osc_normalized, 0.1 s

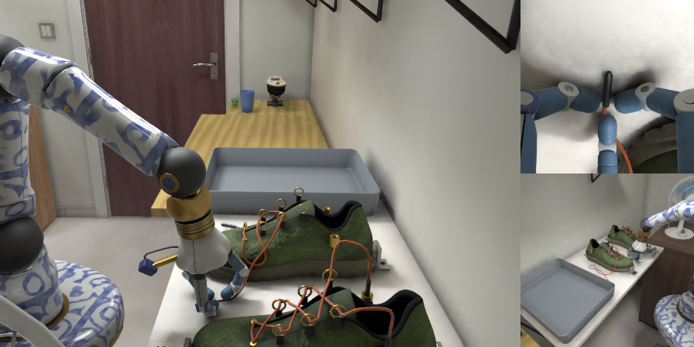R 468 -33 1077, 17 10 -98, -3 100 9, 16, tips 0 -16 132, 13 8 132, -15 9 133. Base. Camera 642 -643 1567, -15 92 -37, 99 17 1

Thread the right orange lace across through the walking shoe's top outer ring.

[0.000, 0.000, 0.000, 0.000, 0.000, 0.000, 0.76, 0.000, 0.000, 0.000, 0.000, 0.000, 0.000, 0.000, 0.000, 0.000, 0.000, 0.000, 0.000]
